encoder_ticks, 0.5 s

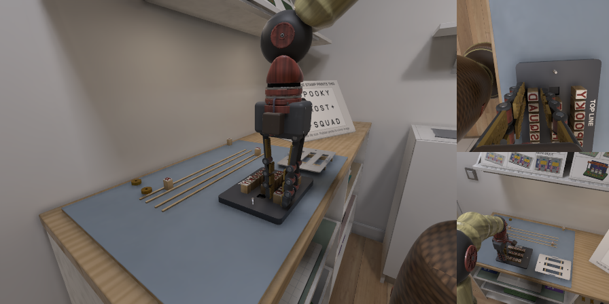R joints -38 -12 33 111 0 48 -74, 352 254 50, 0 -1 -100, 92 38 0, 28. Torso joints 91. Camera 68 533 261, 83 -47 -31, -50 -86 -3
1611,1911,2426,3308,2043,2596,1209,28,91

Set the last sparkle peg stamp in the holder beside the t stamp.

1631,1913,2404,3287,2043,2638,1206,28,91
